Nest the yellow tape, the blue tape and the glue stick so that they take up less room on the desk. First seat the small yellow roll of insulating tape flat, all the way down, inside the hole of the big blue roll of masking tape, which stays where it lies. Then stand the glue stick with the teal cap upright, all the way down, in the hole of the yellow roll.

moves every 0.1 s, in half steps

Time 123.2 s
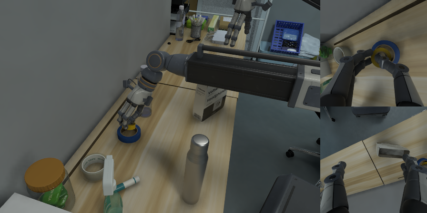C537 R573580468500600501438500422126t500425646i512574647m488574647e595529460 L475642413456587478553545572002t500510645i512491647m488491646e524586417

L502530502
L502522500
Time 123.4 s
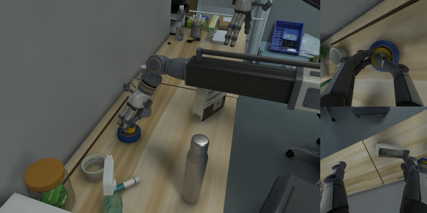C537 R573580468500600501438500422126t500425646i512574647m488574647e595529460 L475645414456587478553545572002t500510645i512491647m488491646e524589417

L502514500
L502512500
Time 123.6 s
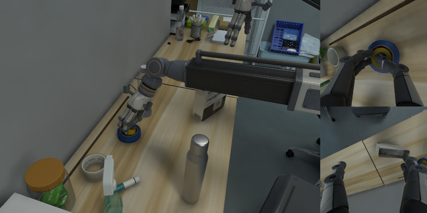C537 R573580468500600501438500422126t500425646i512574647m488574647e595529460 L475647414456587478553545572002t500510645i512491647m488491646e524591417

L502506500
L502502500
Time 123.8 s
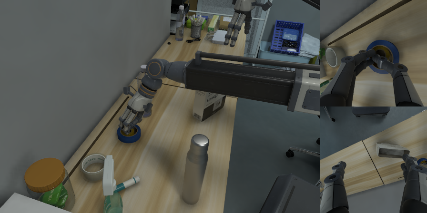C537 R573580468500600501438500422126t500425646i512574647m488574647e595529460 L475648414456587478553545572000t500505643i512496644m488495644e524592417

Lt500494498m500504499
L502498500t500493497i500505498m500505498
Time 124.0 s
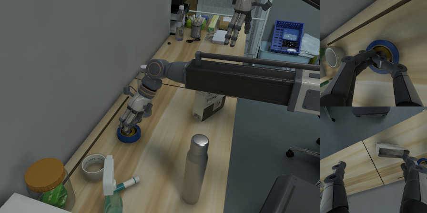C537 R573580468500600501438500422126t500425646i512574647m488574647e595529460 L475648414456587478553545572000t500504643i512496644m488496644e524592417

Lt500501503i500500502m500500502
Lt500503502i500498502m500498502
Lt500497498i500503499m500503499
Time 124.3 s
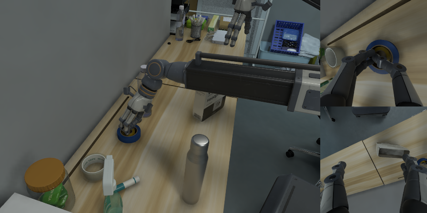C537 R573580468500600501438500422126t500425646i512574647m488574647e595529460 L475648414456587478553545572000t500506645i512495646m488494646e524592417

L502494500t500498498i500502499m500502499
L502490500498500500500t500506500i500493500m500493500
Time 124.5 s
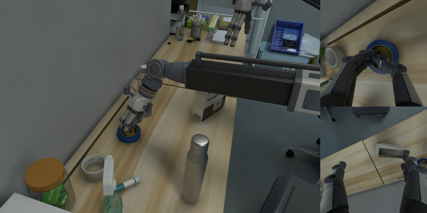C537 R573580468500600501438500422126t500425646i512574647m488574647e595529460 L475648414456587478553545572000t500505644i512496646m488495645e524592417

L502478500t500517502i500484501m500484501
L502462500500498500500t500519502i500484501m500482501
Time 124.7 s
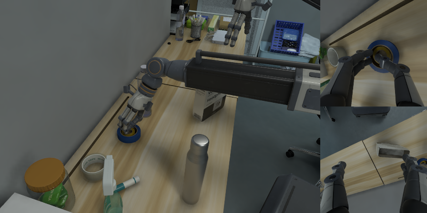C537 R573580468500600501438500422126t500425646i512574647m488574647e595529460 L475646414456587477553546571011t500515645i512487646m488486646e524591417

L502444488504492501500i500486501
L506434469509482505500
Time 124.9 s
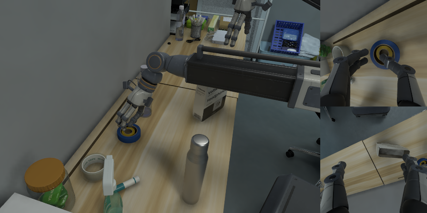C537 R573580468500600501438500422126t500425646i512574647m488574647e595529460 L475640412456587477550545574028t500523646i512479647m488478646e524587417

L510438440513468508500
L517458413517456510500
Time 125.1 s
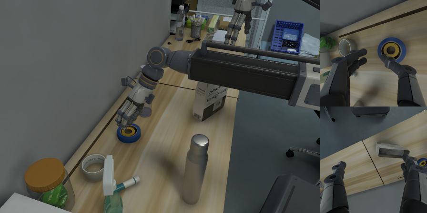C537 R573580468500600501438500422126t500425646i512574647m488574647e595529460 L476634406456587476539542582031t500525646i512477647m488477646e526581412

L518476393519448510500
L520488389522442511500
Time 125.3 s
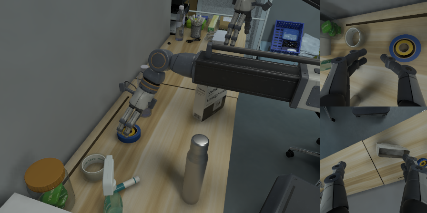C537 R573580468500600501438500422126t500425646i512574647m488574647e595529460 L478633395458587475522537590031t500525646i512476647m488477646e527579404

L520492389524442511500
L520494389524444513500
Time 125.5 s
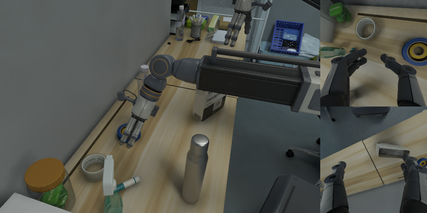C537 R573580468500600501438500422126t500425646i512574647m488574647e595529460 L480633383459588474502529596031t500525646i512476647m488477646e528579395

L518498393520450512500
L516506405515460508500
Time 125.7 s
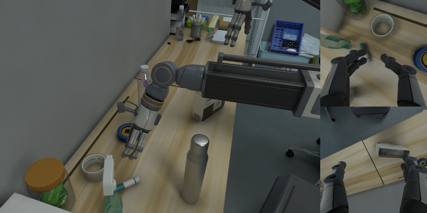C537 R573580468500600501438500422126t500425646i512574647m488574647e595529460 L482633373460588473484522596031t500525646i512476647m488477646e530578386

L513512430509474505500
L508512457504486503500
